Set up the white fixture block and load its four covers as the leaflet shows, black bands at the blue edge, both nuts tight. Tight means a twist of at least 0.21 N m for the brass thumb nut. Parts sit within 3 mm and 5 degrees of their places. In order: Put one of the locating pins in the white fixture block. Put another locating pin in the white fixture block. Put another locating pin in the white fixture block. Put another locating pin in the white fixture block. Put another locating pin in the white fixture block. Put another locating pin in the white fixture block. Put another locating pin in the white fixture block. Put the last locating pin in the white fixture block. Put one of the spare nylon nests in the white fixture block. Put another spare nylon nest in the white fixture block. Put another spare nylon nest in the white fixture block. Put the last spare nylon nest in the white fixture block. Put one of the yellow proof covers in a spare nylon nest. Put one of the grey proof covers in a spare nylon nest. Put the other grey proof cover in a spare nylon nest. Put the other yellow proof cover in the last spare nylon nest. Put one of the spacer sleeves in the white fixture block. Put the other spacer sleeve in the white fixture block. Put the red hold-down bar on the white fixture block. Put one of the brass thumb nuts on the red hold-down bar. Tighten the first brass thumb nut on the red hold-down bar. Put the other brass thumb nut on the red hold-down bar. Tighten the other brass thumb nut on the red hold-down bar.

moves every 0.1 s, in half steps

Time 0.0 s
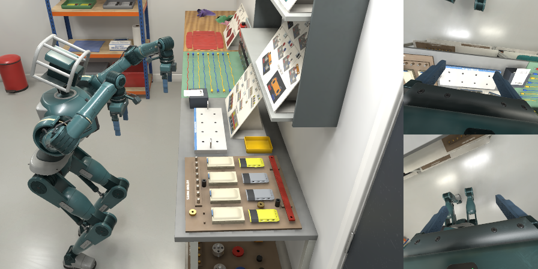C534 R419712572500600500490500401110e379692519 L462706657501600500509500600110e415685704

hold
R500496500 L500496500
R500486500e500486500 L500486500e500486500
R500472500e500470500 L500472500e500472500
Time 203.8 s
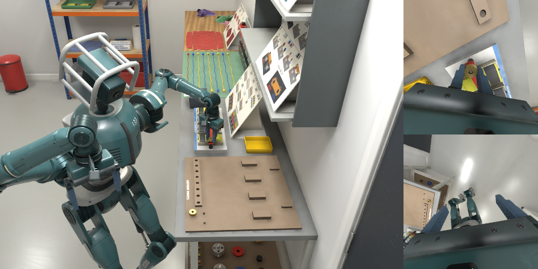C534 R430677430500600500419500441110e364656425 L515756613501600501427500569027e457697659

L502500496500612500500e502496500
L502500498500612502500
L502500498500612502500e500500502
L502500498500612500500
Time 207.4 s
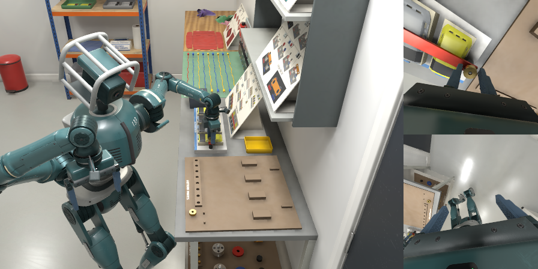C534 R430677430500600500419500441110e364656425 L515757613500600500540500408037e457701659

L500498500500392500500
L500500500500392500500e500512498
L500500500500390500500
L500500500500390500500e504508496
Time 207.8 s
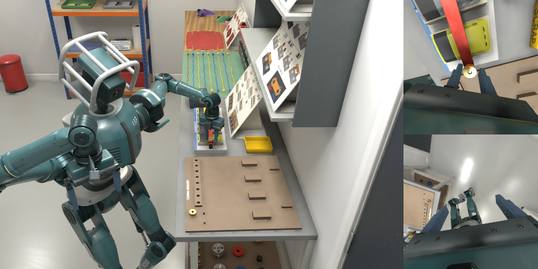C534 R430677430500600500419500441110e364656425 L515756613501600500589499454037e456703659

L500500500500390500500
L500500498500398500500e502510498
L500500500500434500500
hold
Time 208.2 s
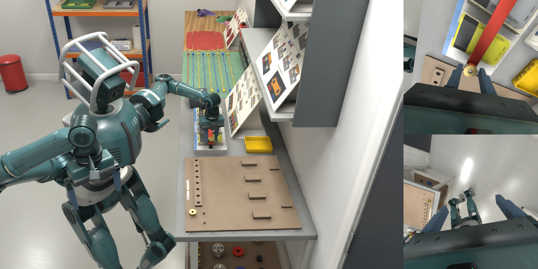C534 R430677430500600500419500441110e364656425 L515756613501600500597499526037e456704659

L500500500500496500500
L500500500500500500463
hold
hold
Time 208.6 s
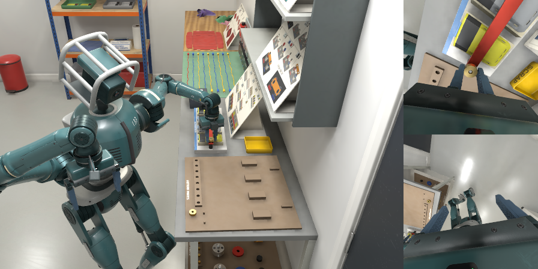C534 R430677430500600500419500441110e364656425 L515756613500600500595500530028e456704659

hold
L504500500500508500500
L504500500500544500500
L504500500500584500500e504494500
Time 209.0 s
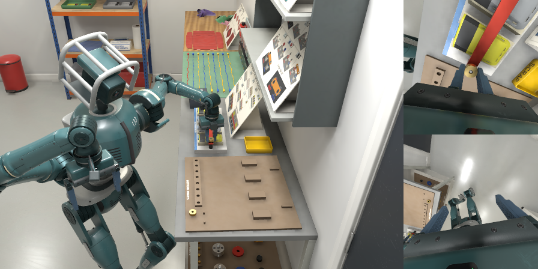C534 R430677430500600500419501441110e364656425 L515756613500600500598500519027e456703659

L504500500500606500500
L504500500500610500500e500496502
L504500500500610500500
L504500500500612500500e502498500
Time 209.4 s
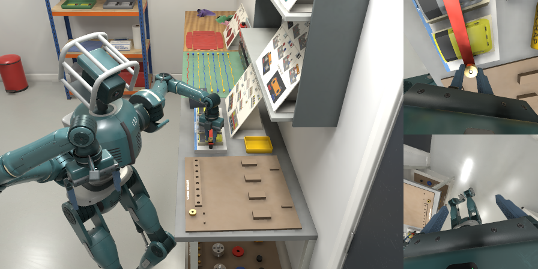C534 R430677430500600500419501441110e364656425 L515756613500600500585500447027e456702659

L504500500500614498500
L506500501500612498500e504494498
L506500501500612500500
L506500499500612498500e502494500
